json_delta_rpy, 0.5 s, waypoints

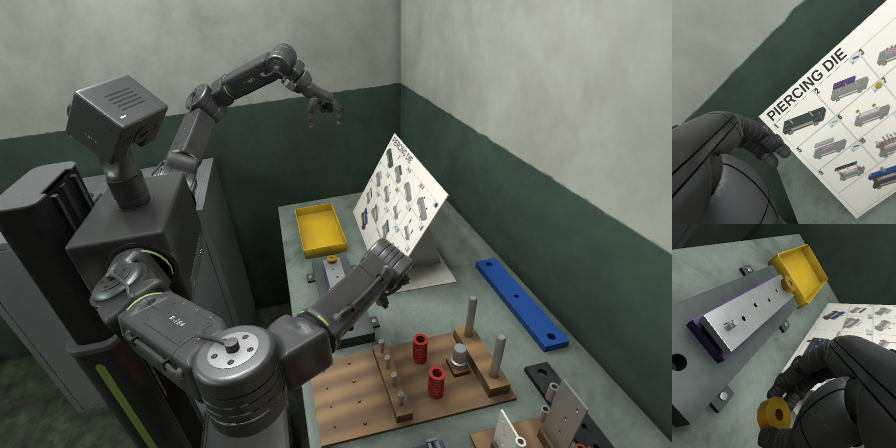R 514 -166 100, 21 2 -98, -8 100 0, 19, tips 12 24 104, 21 55 106, 6 56 105, -8 36 47, -19 35 43. L 500 328 334, 0 0 -100, -100 0 0, 65, tips 13 0 104, 20 -78 105, 5 -78 105, -8 -34 56, -18 -33 50. Base. Camera 357 -743 680, 11 83 -54, 98 -19 -9

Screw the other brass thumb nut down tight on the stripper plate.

{"right": {"position": {"x": -65.0, "y": 49.5, "z": -2.9}, "rotation": {"roll": 0.3, "pitch": 0.4, "yaw": 22.8}, "grip": 0.05, "thumb": {"thumb_x": 2.2, "thumb_y": 21.0, "thumb_z": -7.4}, "index": {"index_x": -2.0, "index_y": -10.7, "index_z": -3.3}, "middle": {"middle_x": -0.7, "middle_y": -9.7, "middle_z": -3.6}, "ring": {"ring_x": -0.1, "ring_y": -0.2, "ring_z": 0.0}, "little": {"little_x": 0.4, "little_y": -0.4, "little_z": 0.1}}, "left": {"position": {"x": 0.1, "y": 0.0, "z": 0.2}, "thumb": {"thumb_x": 0.2, "thumb_y": -0.1, "thumb_z": -0.8}, "index": {"index_x": 0.0, "index_y": -0.6, "index_z": -0.1}, "middle": {"middle_x": 0.0, "middle_y": 0.1, "middle_z": 0.0}, "ring": {"ring_x": -0.1, "ring_y": 0.2, "ring_z": -0.6}, "little": {"little_x": 0.5, "little_y": 0.0, "little_z": -0.8}}, "base": {"forward": 0.1, "left": 0.0, "turn_left": 0.0}}
